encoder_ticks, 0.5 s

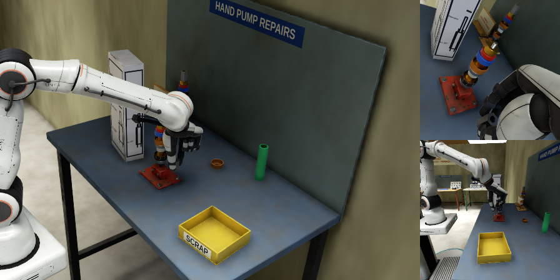R joints 27 7 107 23 65 -100, 577 -117 146, -1 1 -100, 82 58 0, 14, tips 21 49 176, 33 82 177, 8 86 178, -14 61 80, -31 59 73. Torso joints 472. Camera -286 -1073 981, 63 59 -50, 71 -70 7
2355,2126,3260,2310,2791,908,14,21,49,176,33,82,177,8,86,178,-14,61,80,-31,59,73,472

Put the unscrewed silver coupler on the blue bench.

2329,2114,3413,2451,2482,1095,0,22,65,171,32,75,175,9,77,175,-14,61,80,-30,59,73,472
